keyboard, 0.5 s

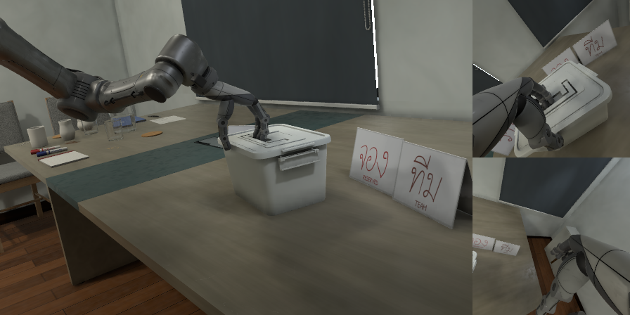R 16 -192 661, 0 100 0, 98 0 -18, 104, tips 9 -10 133, 25 112 135, 7 113 135, -11 113 131. L -9 219 1000, 3 100 5, -92 5 -38, 67, tips 12 -8 134, 25 -91 135, 6 -91 135, -11 -90 131. Camera 373, -3 25 97, 99 14 0

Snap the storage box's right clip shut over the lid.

L> a2 r16 s3 i1 z10 thumb -1 6 0 index 0 -9 0 middle 0 -8 0 ring 0 -9 0
